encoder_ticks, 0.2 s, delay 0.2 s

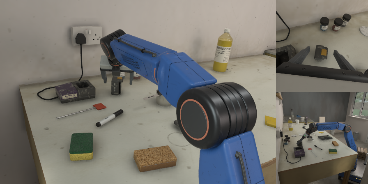R joints 45 25 67 -23 54 38, 859 -788 60, 17 -63 -76, -97 -26 0, 106. Camera 516 187 466, 22 -89 -41, -96 -27 6
2562,2327,2808,1784,2666,2478,106

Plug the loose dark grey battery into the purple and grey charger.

2562,2331,2809,1779,2664,2486,66
